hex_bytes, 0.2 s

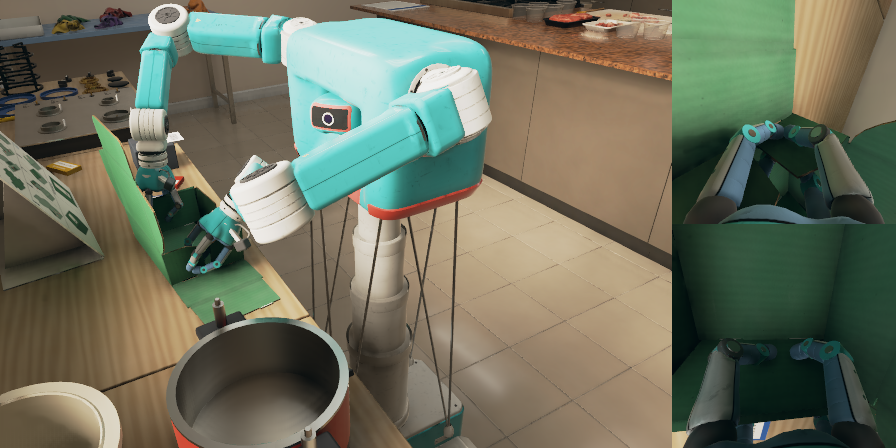R -423 572 1047, -7 99 -13, -99 -5 12, 33, tips 0 -19 118, 18 0 119, 0 27 121, -25 0 120. L -301 574 855, -64 70 -32, -4 -45 -89, 2, tips 0 8 122, 9 0 122, 0 -7 123, -7 0 123. Base. Camera 607, -2 50 87, 100 4 0

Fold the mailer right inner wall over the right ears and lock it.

7F08147F07E17E9800FFF8008307FC7C58007F28007C97E58308007F1800800800800800800FFF800800800800800800800800800800800800800800800
